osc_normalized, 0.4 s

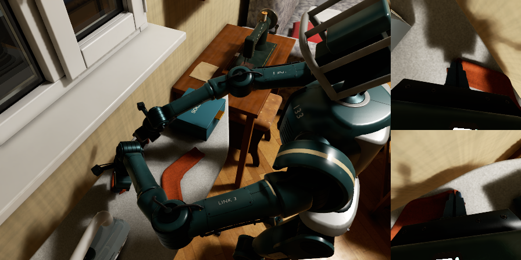R 641 78 897, 50 -9 -86, -24 -97 -3, 3. L 595 306 896, 31 19 -93, 62 -78 4, 3. Base. Camera 117 649 1762, 30 -60 -74, -89 -45 0

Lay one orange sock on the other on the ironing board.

[-0.095, 0.008, 0.174, 0.000, 0.000, 0.000, 1.00, -0.092, -0.009, 0.176, 0.005, -0.004, 0.004, 1.00, 0.000, 0.000, 0.000]
